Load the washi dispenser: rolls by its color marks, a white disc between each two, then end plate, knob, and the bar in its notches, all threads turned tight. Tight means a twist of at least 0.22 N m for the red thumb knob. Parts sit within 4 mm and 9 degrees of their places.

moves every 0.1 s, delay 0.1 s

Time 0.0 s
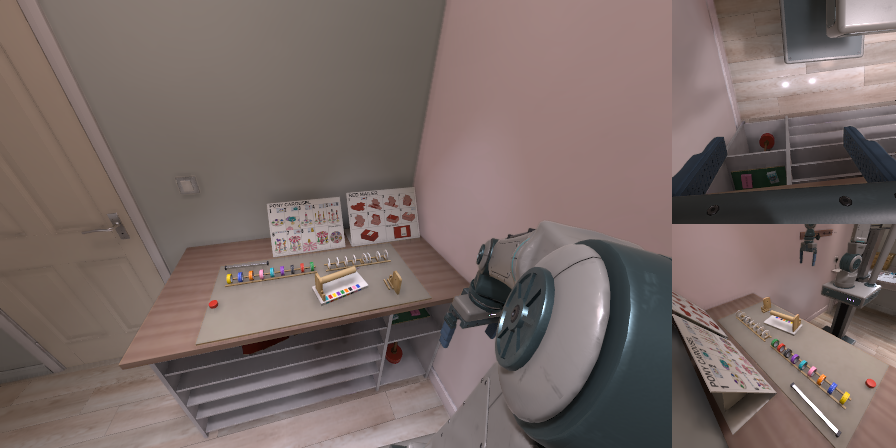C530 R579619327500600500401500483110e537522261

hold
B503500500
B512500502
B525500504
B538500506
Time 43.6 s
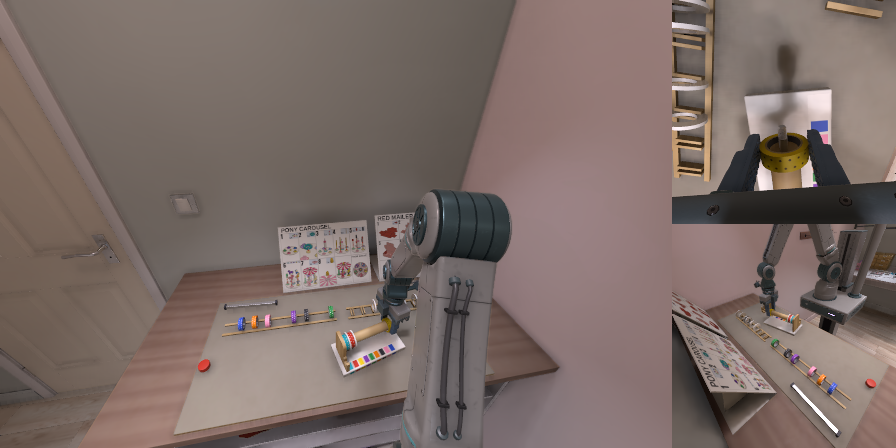C530 R545661366500600500538500407043e541534312

R461500483
R461500483
R462499484
R470500488
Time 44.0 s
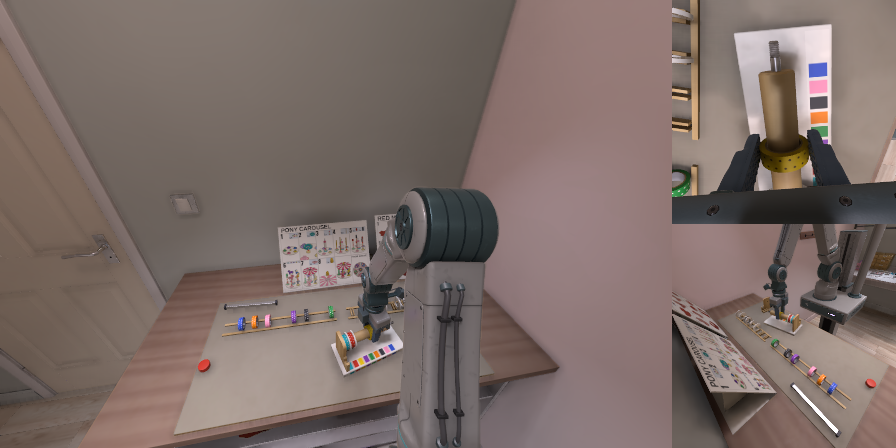C530 R529661359500600500538500407043e534531308

R481500492
R491500496
R496500499500500500519
R499500500
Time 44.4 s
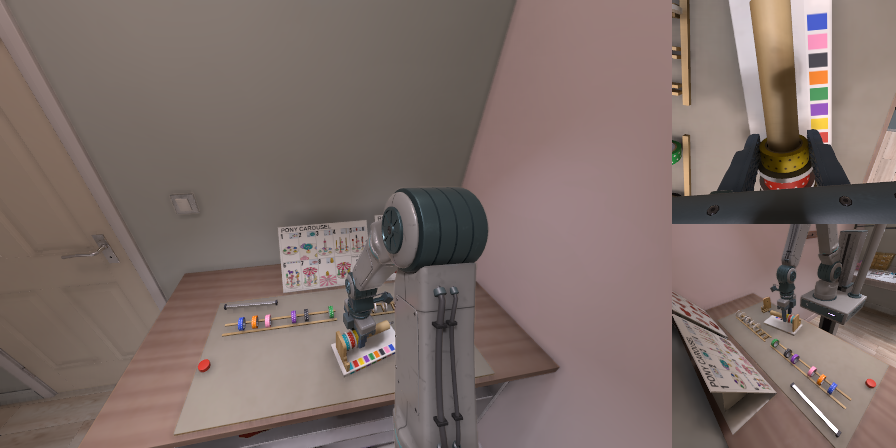C530 R520661355500600500538500407043e530531306

hold
hold
hold
hold
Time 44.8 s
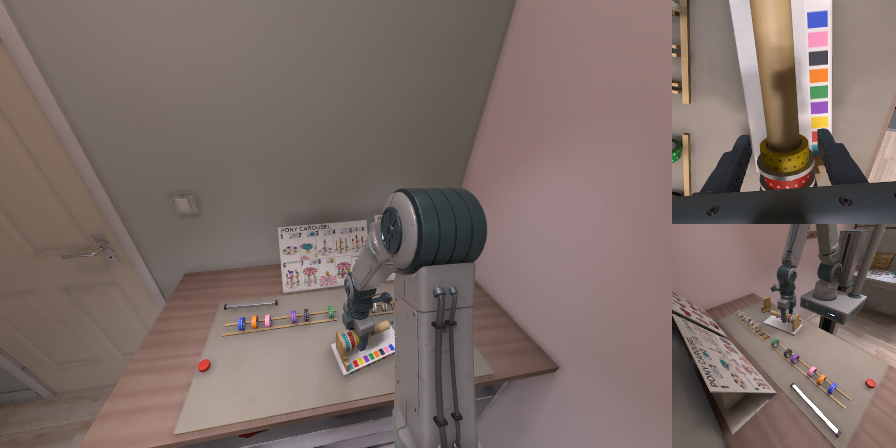C530 R519661355500600500538500407062e530531307

R502484503
R505469508500501500504
R511470520500504500500
R518481532500506500500
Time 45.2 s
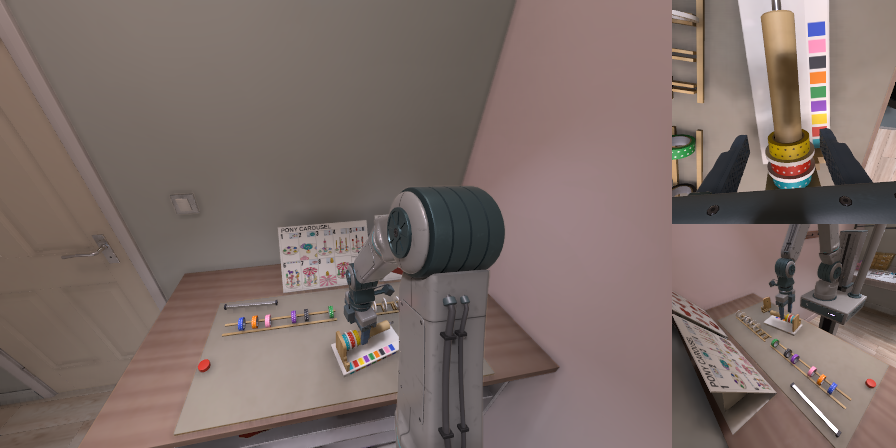C530 R521653358500600500537500407066e531529302

R523494541499508500500
R524503543500508500500
R524507544500508500500
R524508544500508500500
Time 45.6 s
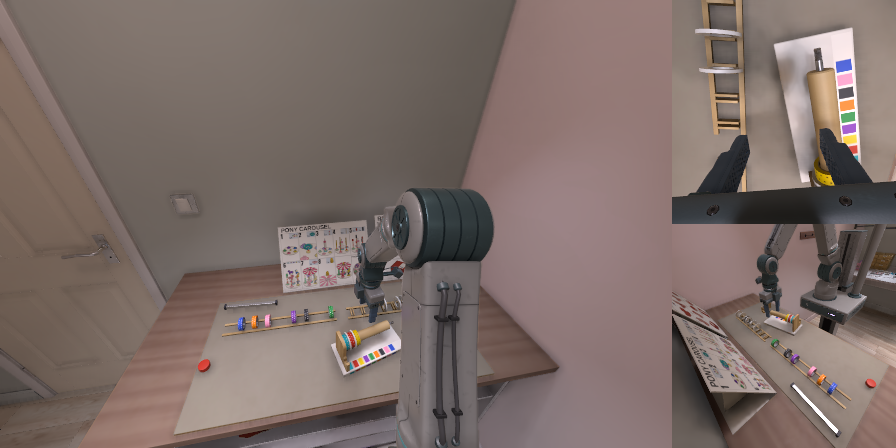C530 R530651375500600500526500403066e534532309

R525509543500508500500
R523511540501507500500
R517517530501505500500
R509522517501503500500
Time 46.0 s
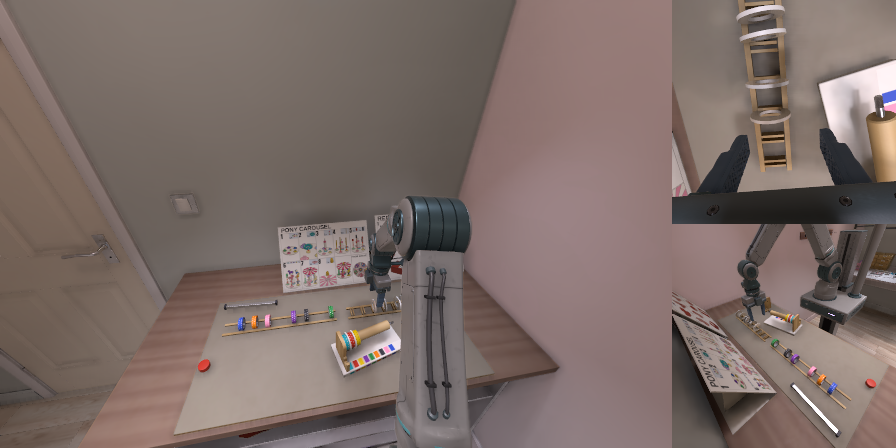C530 R540655392500600500515500401066e538540323

R503517507
hold
hold
hold
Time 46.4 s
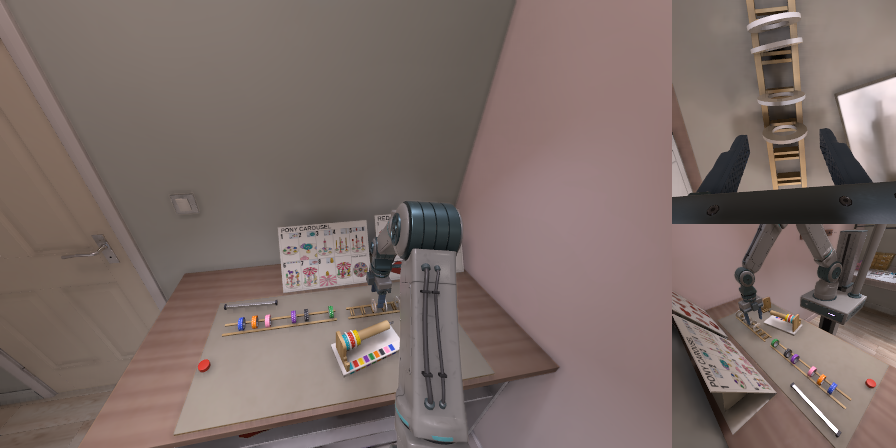C530 R542661395500600500514500401066e540545328

hold
hold
R496512499e494505506
R493523499
R493528500
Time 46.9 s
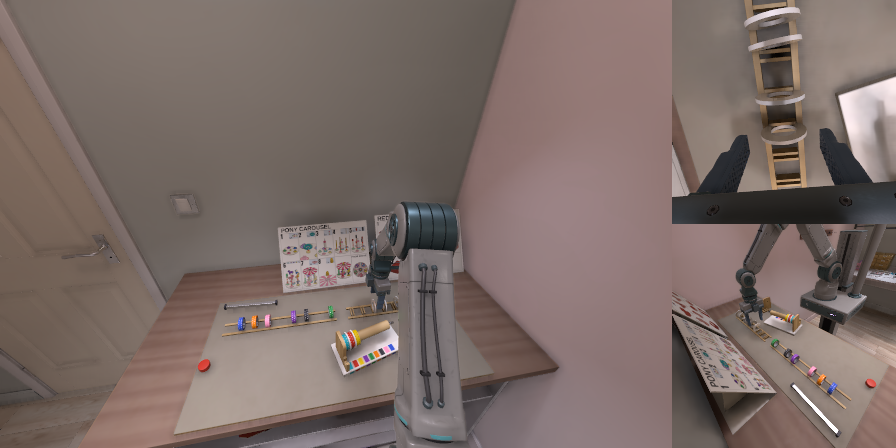C530 R541664395500600500514500401066e539546329

R498524500500499500500
R500515499
R500506500
hold
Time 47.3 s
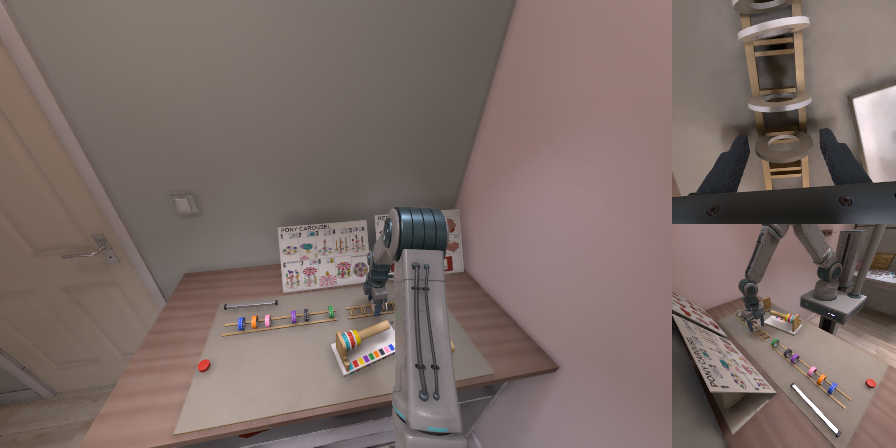C530 R540672395500600500515500401066e538550334

hold
R500500500500500500483
hold
hold
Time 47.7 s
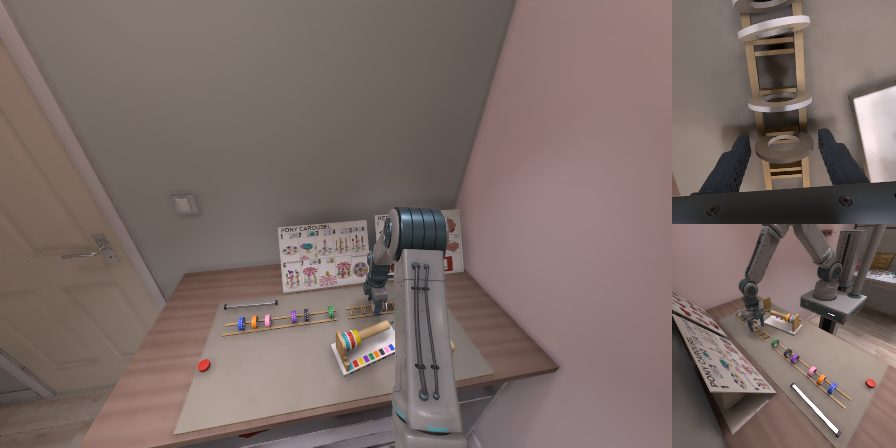C530 R540672395500600500515500401051e538550334

R500500500500500500497
hold
R500500500500500500497
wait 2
R500483499
R502466497
R508459486500497500500
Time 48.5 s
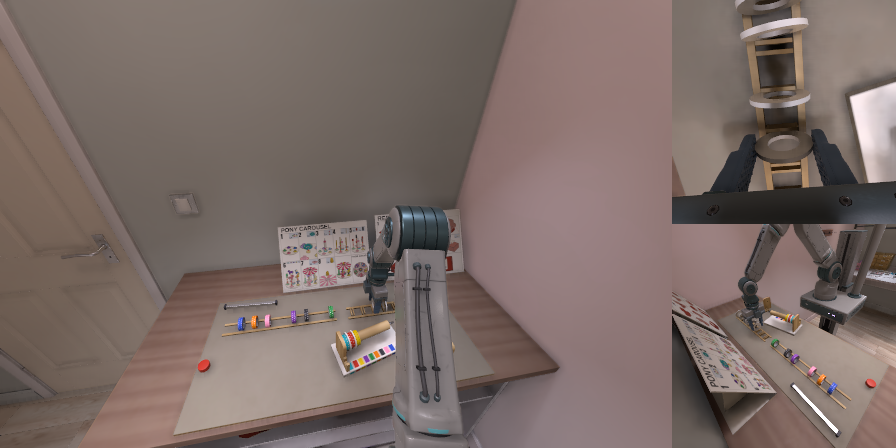C530 R540668394500600500515500401051e538549332

R514463475500493500500
R518467468500491500500
R519469465500490500500
R520473463499489500500
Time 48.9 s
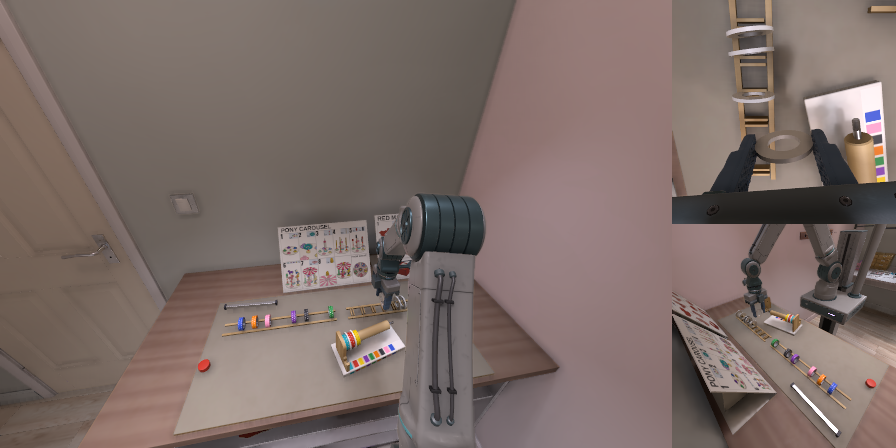C530 R545653384500600501525501403051e540538319

R520480464499489500500
R515501472499492500500
R509522483
R504534493499499500500
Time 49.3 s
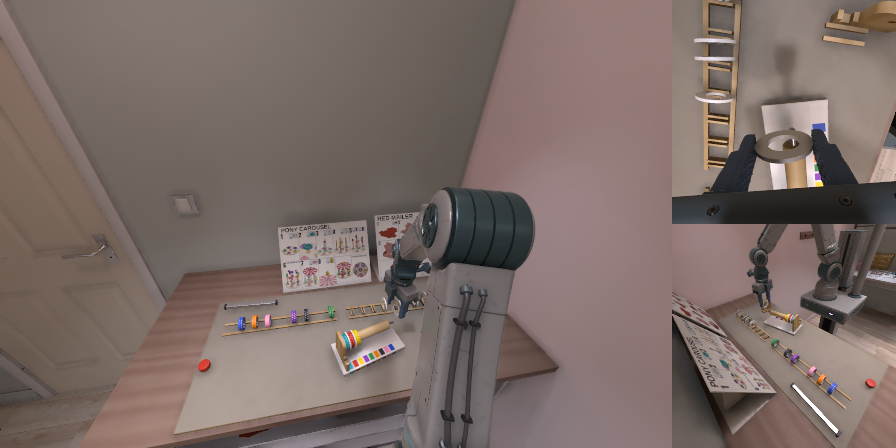C530 R552649371500600500537500407051e543531306

R502532498
R501520499
hold
hold
